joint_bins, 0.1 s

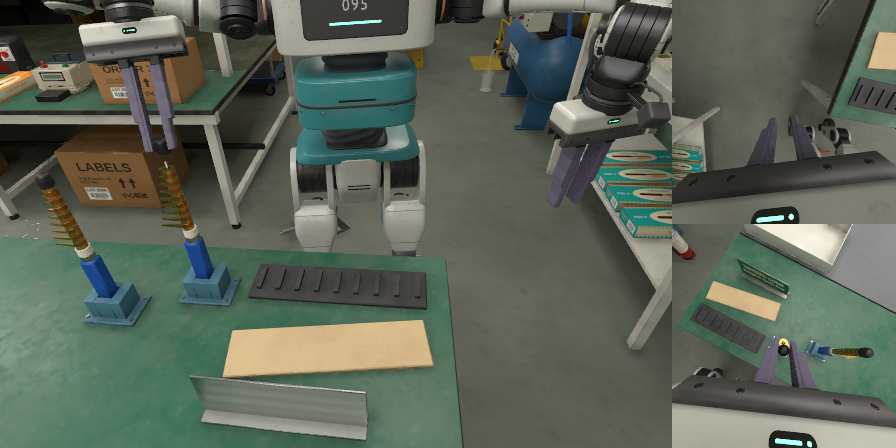R joints 134 71 -112 119 -82 82 35, 453 -307 312, 39 8 -92, 19 -98 0, 20. L joints 96 58 -93 95 -82 95 -131, 457 324 177, -10 -3 -99, 21 -98 0, 26. Torso joints 364. Base. Camera 1028 -31 590, -79 -3 -62, 1 100 -6

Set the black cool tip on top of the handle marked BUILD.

127 127 128 127 128 127 128 36 128 128 128 128 128 128 128 52 128 128 128 128
